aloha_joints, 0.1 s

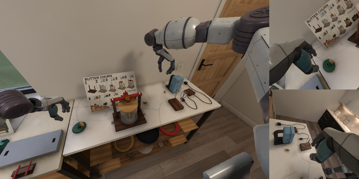R joints 125 45 -122 81 96 -112 159, 697 -445 318, 0 1 -100, -66 -76 -1, 32, tips 21 32 153, 34 84 154, 9 84 154. L joints 71 70 -66 123 54 -62 43, 610 279 187, 0 0 -100, -97 23 0, 40, tips 21 -28 153, 34 -88 155, 9 -88 154. Torso joints 548. Base. Head -18 40. Camera 137 -26 677, 73 -24 -64, -31 -95 0
[1.232, 1.214, -1.157, 2.145, 0.941, -1.087, 0.758, 0.33, 0.021, -0.028, 0.153, 0.034, -0.088, 0.155, 0.009, -0.088, 0.154, 2.173, 0.783, -2.133, 1.407, 1.681, -1.961, 2.773, 0.27, 0.021, 0.032, 0.153, 0.034, 0.084, 0.154, 0.009, 0.084, 0.154, 0.548, 0.000, 0.000, 0.000, -0.311, 0.691]

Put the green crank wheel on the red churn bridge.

[1.215, 1.177, -1.165, 2.137, 0.897, -1.093, 0.786, 0.34, 0.021, -0.028, 0.153, 0.034, -0.088, 0.155, 0.009, -0.089, 0.154, 2.173, 0.783, -2.134, 1.404, 1.676, -1.963, 2.783, 0.27, 0.021, 0.032, 0.153, 0.034, 0.084, 0.154, 0.009, 0.085, 0.154, 0.548, 0.000, 0.000, 0.000, -0.309, 0.691]
